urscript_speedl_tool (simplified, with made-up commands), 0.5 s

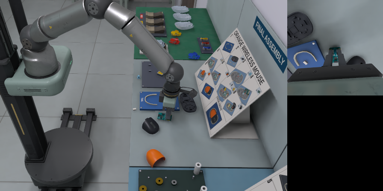R 126 825 814, 0 100 0, -20 0 -98, 15. Base. Camera 1648, 2 66 75, 100 -2 0

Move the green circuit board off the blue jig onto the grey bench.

speedl(in_tool([0.000, 0.000, 0.011, 0.00, 0.00, 0.00]), a=5)
rq_move(227)
set_base([0.000, 0.000, 0.000])
